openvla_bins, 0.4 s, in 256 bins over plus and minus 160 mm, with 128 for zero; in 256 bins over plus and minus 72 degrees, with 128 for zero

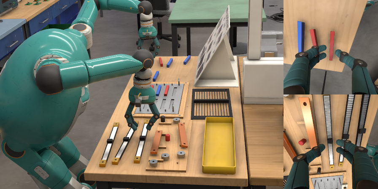R 0 105 1610, -1 91 40, -99 -7 12, 28, tips 0 -24 145, 12 22 147, -12 22 147. L 41 -201 2365, 11 92 38, -99 8 9, 22, tips 0 20 145, 12 -19 147, -12 -19 147. Base. Camera 779, -6 -92 -39

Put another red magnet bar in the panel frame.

128 128 128 128 128 128 59 128 128 128 128 128 128 128 128 128 129 146 136 128 128 128 50 128 128 128 128 128 128 128 128 128 128 128 128
